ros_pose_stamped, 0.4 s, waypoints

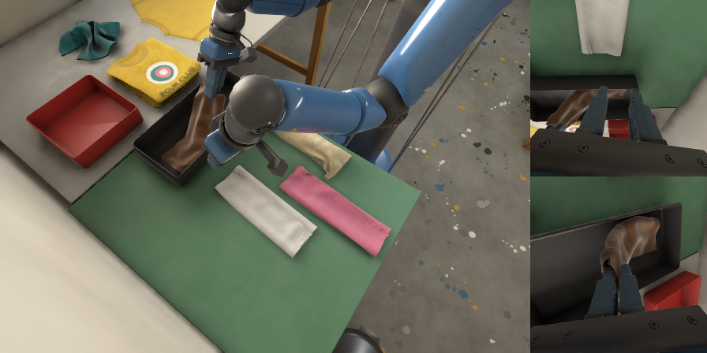R 486 -49 932, 42 22 -88, 78 41 48, 10. L 539 170 979, 22 -31 -93, 94 33 11, 30. Base. Camera 602 495 1503, -21 -42 -88, -91 42 1
right_pose: {position: {x: 0.4858, y: -0.0490, z: 0.9322}, orientation: {x: 0.501, y: 0.829, z: 0.210, w: 0.128}}
right_gripper: {position: 0.0098}
left_pose: {position: {x: 0.5391, y: 0.1698, z: 0.9791}, orientation: {x: 0.577, y: 0.794, z: -0.061, w: 0.182}}
left_gripper: {position: 0.0305}
base: {forward: 0.0000, left: 0.0000, turn_left: 0.000}

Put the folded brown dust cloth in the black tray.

right_pose: {position: {x: 0.4513, y: -0.0660, z: 0.8928}, orientation: {x: 0.505, y: 0.837, z: 0.179, w: 0.111}}
right_gripper: {position: 0.0082}
left_pose: {position: {x: 0.5861, y: 0.1462, z: 0.9718}, orientation: {x: 0.737, y: 0.661, z: -0.010, w: 0.145}}
